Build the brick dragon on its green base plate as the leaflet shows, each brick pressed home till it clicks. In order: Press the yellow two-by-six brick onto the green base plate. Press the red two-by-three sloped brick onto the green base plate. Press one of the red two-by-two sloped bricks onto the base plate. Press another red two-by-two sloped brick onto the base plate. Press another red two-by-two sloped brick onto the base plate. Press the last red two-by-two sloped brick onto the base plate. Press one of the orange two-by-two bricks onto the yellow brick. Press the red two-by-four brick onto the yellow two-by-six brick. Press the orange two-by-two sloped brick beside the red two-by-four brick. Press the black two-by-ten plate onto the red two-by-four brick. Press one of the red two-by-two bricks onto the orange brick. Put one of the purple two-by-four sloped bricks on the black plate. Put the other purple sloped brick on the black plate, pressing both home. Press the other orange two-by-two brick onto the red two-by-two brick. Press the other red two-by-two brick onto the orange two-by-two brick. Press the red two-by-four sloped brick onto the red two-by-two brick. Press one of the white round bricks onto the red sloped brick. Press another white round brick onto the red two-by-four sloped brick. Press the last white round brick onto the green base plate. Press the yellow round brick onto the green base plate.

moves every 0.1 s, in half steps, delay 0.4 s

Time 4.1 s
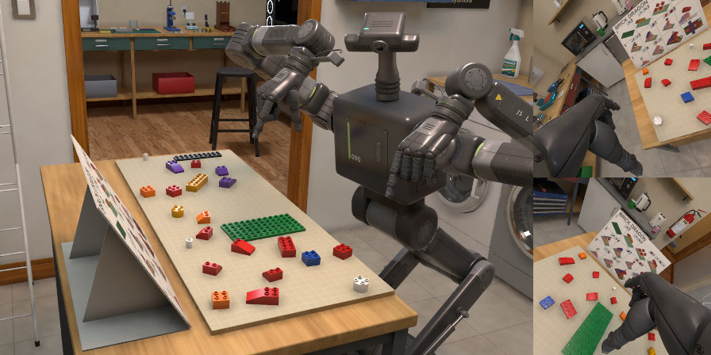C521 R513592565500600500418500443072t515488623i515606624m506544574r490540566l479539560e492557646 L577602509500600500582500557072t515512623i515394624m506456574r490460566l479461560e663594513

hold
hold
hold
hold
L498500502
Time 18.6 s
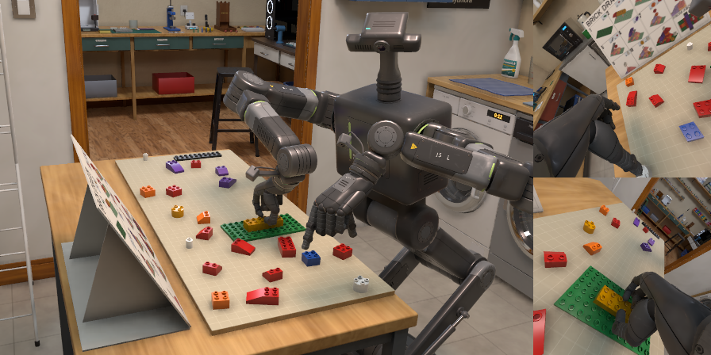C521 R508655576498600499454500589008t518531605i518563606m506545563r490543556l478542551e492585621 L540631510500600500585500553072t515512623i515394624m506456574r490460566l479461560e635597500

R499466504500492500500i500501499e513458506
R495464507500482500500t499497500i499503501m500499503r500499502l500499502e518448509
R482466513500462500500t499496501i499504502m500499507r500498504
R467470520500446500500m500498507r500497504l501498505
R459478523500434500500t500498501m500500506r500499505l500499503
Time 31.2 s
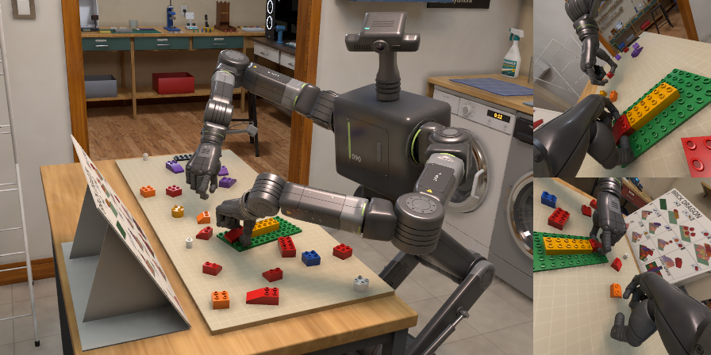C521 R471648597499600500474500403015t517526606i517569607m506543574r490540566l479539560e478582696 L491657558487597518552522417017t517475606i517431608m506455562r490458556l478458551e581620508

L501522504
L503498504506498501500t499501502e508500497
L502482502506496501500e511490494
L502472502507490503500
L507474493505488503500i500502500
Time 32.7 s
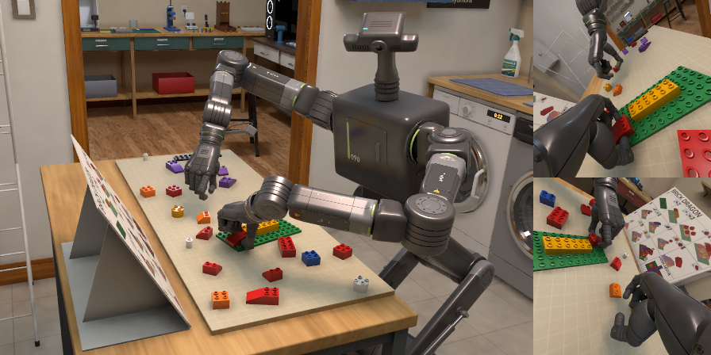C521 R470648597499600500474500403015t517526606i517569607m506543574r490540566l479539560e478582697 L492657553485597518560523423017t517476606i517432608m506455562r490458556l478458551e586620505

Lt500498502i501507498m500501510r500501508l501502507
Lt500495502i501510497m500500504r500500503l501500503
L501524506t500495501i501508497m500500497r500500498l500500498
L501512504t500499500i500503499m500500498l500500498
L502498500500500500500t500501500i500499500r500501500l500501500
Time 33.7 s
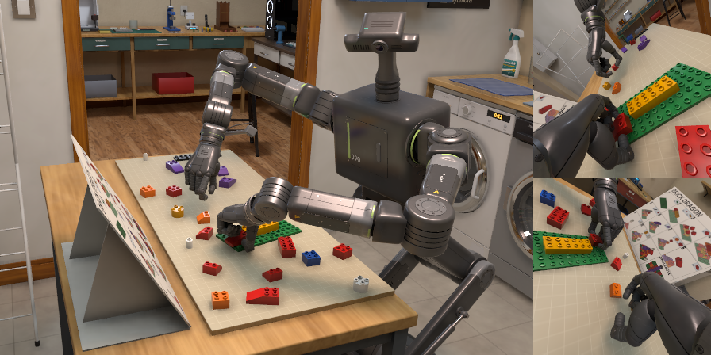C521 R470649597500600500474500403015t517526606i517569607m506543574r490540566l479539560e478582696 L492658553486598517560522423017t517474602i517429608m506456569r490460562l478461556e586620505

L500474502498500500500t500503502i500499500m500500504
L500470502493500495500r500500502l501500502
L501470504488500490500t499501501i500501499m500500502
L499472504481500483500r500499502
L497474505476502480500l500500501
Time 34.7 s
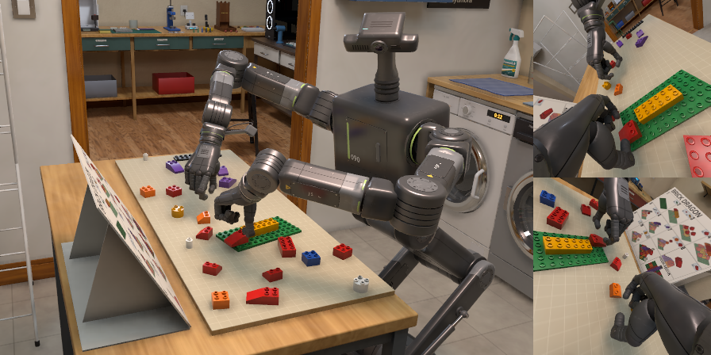C521 R470649597500600500474500403015t517526606i517569607m506543574r490540566l479539560e478582697 L492649553497600503561505421024t516480606i516425607m506456574r490460566l479461559e581610507

L504516499502498500500
L504532499e502512500
L504538499
L502526500t500498500i500503500
L502516500t501496500i501505500
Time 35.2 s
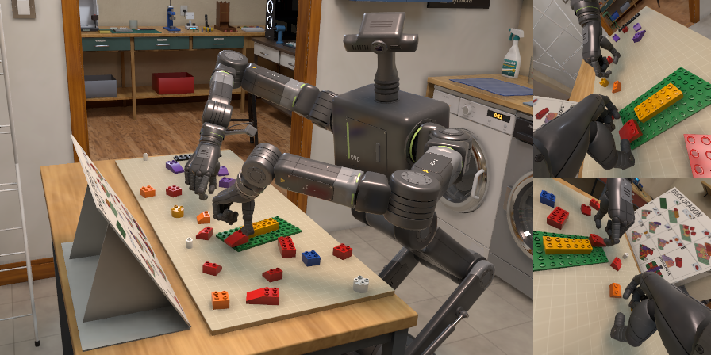C521 R470649597500600500474500403015t517526606i517569607m506543574r490540566l479539560e478582697 L492651552500600499561500421025t516480606i516425607m506456574r490460566l478461560e578608508

L502506500
Li501505500
Lt500497500i500505500
hold
L502496500t500500499i500501499
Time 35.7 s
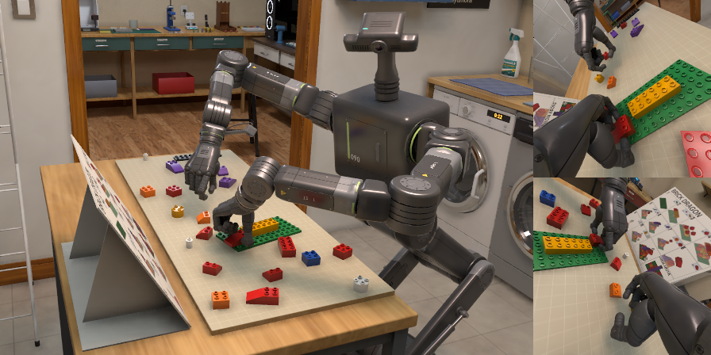C521 R470649597500600500474500403015t517526606i517569607m506543574r490540566l479539560e478582697 L492657552500600500562500421019t517477606i517430607m506456574r490460566l478461560e578610508

L502494500t500495498i501506497m500500498r500500497l501499498
L502492502t501490497i502510496m500500497
L502484502t501489497i502510496m500500497r500500497l501500497
L499476506t501488496i502513495m500500497r500500497l500500498
L493476519500502500500t501487496m500500497l500500498
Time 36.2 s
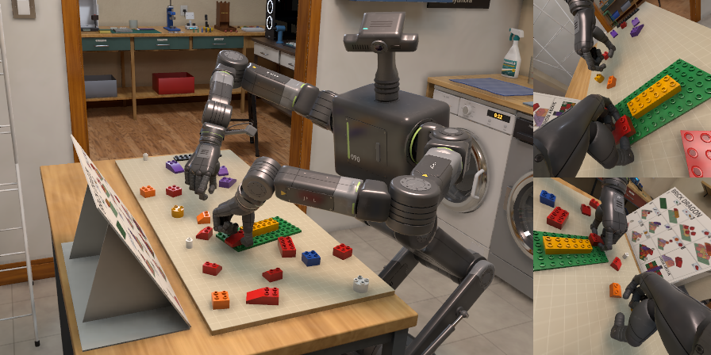C521 R470649597500600500474500403015t517526606i517569607m506543574r490540566l479539560e478582697 L492657552500600500562500421017t517476606i517433607m506456574r490460566l479461560e578610508

L488486533m500500497r500500497l500500498
L491502528m500500497l501499498
L497512515500502500500m500500497r500499497l501499498
L502512502
Lm500500497r500499497l500500498
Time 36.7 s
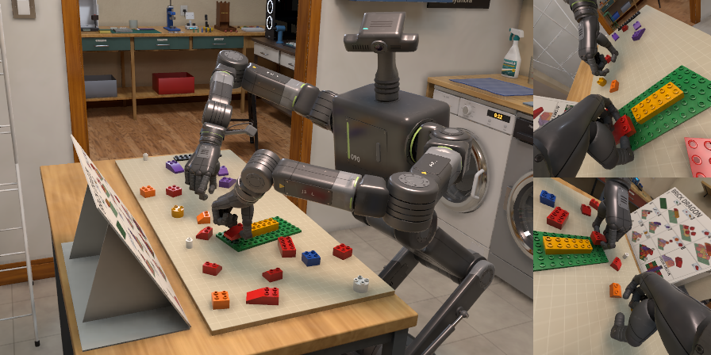C521 R470649597500600500474500403015t517526606i517569607m506543574r490540566l479539560e478582697 L491653555500600500561500421016t517475607i517433608m506456568r490460561l479460555e576609509

hold
hold
L505506505m500499499r500499499l500499499
L507512507498500500500
L507512505
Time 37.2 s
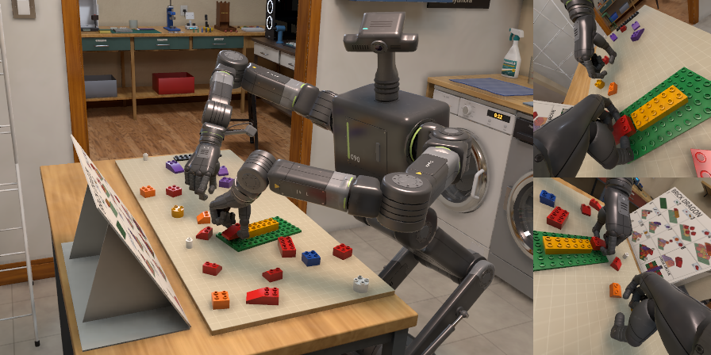C521 R470649597500600500474500403015t517526606i517569607m506543574r490540566l479539560e478582697 L490655557500600500561500420015t517475607i517433608m506456564r490459557l479460552e575610510

hold
L504500499
L506498501
L507498503
L503498506
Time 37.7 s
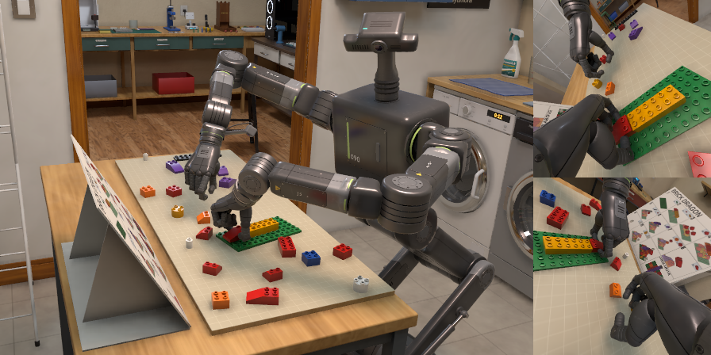C521 R470649597500600500474500403015t517526606i517569607m506543574r490540566l479539560e478582697 L491657558500600499561499420016t517475607i517433608m506455563r490458556l478459551e575610510

L500500502
L498500498
L499502496
L502504498
L504506499
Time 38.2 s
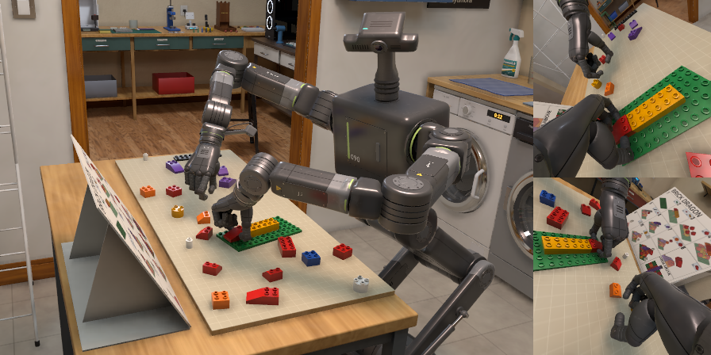C521 R470649597500600500474500403015t517526606i517569607m506543574r490540566l479539560e478582697 L491657559500600499560499420016t517475607i517433608m506455563r490458556l478459551e575610509

L504508499e498496500
hold
L504508499
hold
hold
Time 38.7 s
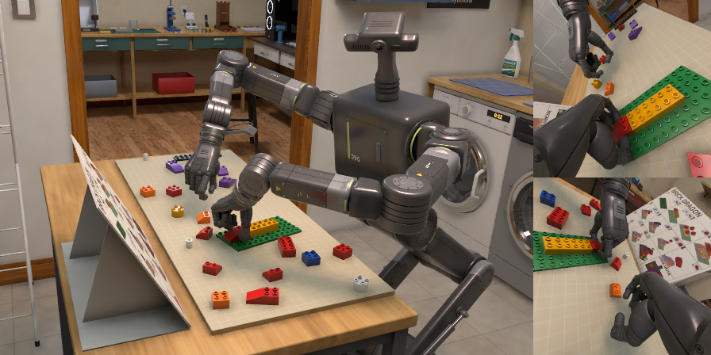C521 R470649597500600500474500403015t517526606i517569607m506543574r490540566l479539560e478582696 L491657558500600499560500420016t517475607i517433608m506455563r490458556l478459551e575610510

L504506499t500494498i501507498
L504502499t500500501i500501500
Lt500501500i500499500
L502500500t500502500i500498500
L502490500t500503500i500498500
L502478502t500503500i500498500
L504466499504500501500t499504500i499495500m500501504r500500503l500500502
L505468495509500505500t500497500i500501500m500501512r500502510l500502508
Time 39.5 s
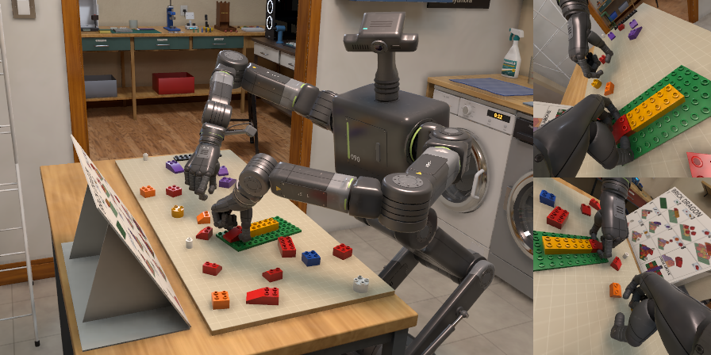C521 R470649597500600500474500403015t517526606i517569607m506543574r490540566l479539560e478582697 L491658558500600499560499420018t517476607i517431608m506455563r490458556l478459551e575610510

L508482478526500518500t500495499i500504499m500501510r500502509
L512502467535500528500t500498500i500502500m500500506
L513516469528498521500t500499499i500502499
L506518487514498510500t501494498i501506498m500500498r500500498l501500499
L500524500t500501500i500501500m500500501r499500500l501500501
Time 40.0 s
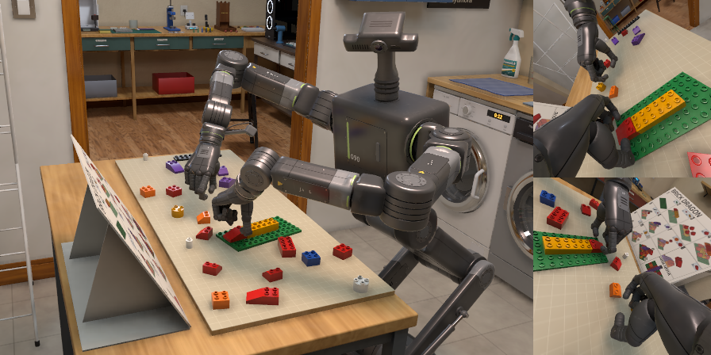C521 R470649597500600500474500403015t517526606i517569607m506543574r490540566l479539560e478582697 L491652558498600503560504420020t517478607i517429608m506457571r490460563l478460556e576609509

L500534502t500497499i500503499m500500499r500500499l500500499
L502534502t500502501i500497501m500500501r500500501l500500501
L504536501i499496504e498510502
L506532501498502498500i499495505
hold
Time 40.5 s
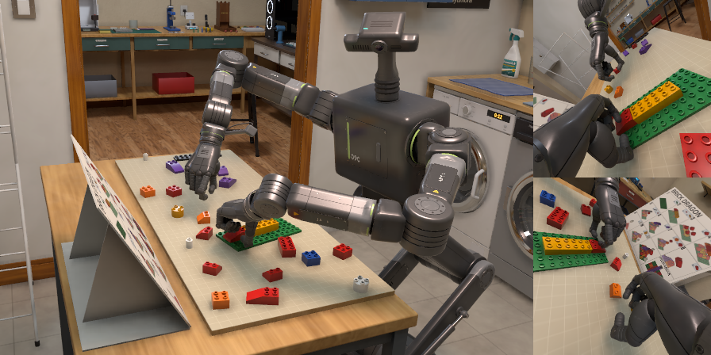C521 R470649597500600500474500403015t517526606i517569607m506543574r490540566l479539560e478582697 L492656554485597520559525423013t517474606i518435605m506457573r490460565l479461559e586620506

Lt500502502i498495506
Lt500503503i498495507
hold
R501494494 L504520501t500504503i498494508
R501488484 L504504501t500505503i498493509
R503484461 L504492501
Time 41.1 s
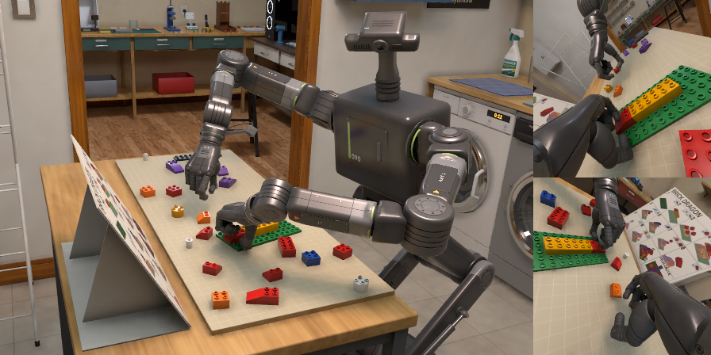C521 R471649597500600500474500403015t517526606i517569607m506543574r490540566l479539560e478582696 L492657554484597520559526423013t517473605i518433604m506457574r490460566l479461560e586620506

R506486432 L505486503i498493507
R510490407 L504476499498498498500t500499499
R512492386e490482384 L503462491498496498500i500498501
R514494386e496488383 L496454464495486497500t500498498i501504496
R512500398e500498396 L490462431490474492500i501505495
R509506425498500498500e502506422 L485472405488462488500t500499500i501504496
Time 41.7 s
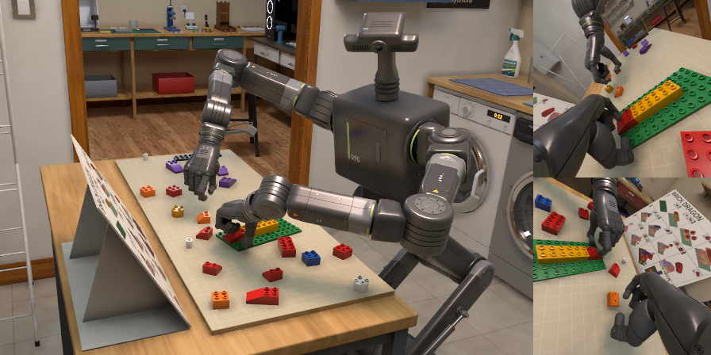C521 R471647587500600500474500403015t517526606i517569607m506543574r490540566l479539560e476580684 L492655554486597520559524423020t517477608i516427613m506457574r490460566l479461560e585619505

R504514457 L484482399487456486500
R501514484498500500500 L484490399487454484500
L482492400487456484500
R500500502 L483496404489460486500e485470505
L485500415494470489500
